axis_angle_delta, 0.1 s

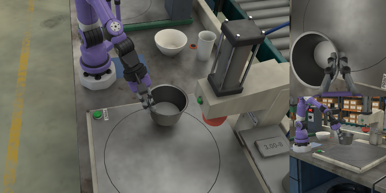R 318 -112 933, 47 -7 -88, -58 -78 -24, 5. Camera 573 -551 1567, -35 56 -75, 84 54 1

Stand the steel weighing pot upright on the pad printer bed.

position: 1.6 -5.1 0.0; rotation: -0.06 -0.04 -1.00 8.0; gripper: 0.0
